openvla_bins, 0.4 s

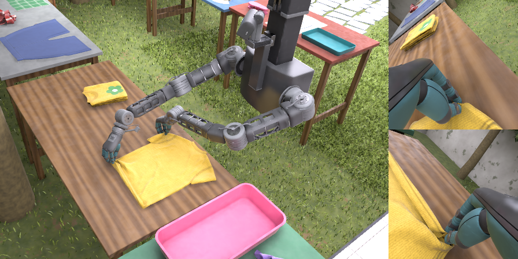R -402 153 1837, -14 85 51, -45 40 -79, 0, tips 15 37 125, 21 51 126, 4 51 127, -12 47 121. L -163 15 2050, -7 77 64, 66 52 -55, 0, tips 15 -37 123, 21 -50 126, 4 -48 125, -13 -47 122. Base. Camera 1335, 6 -77 -63

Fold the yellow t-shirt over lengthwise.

129 127 127 128 128 128 0 128 128 128 128 128 128 128 128 128 128 128 128 129 126 125 129 128 129 0 128 126 127 128 129 127 128 129 128 128 128 128 128 128 128
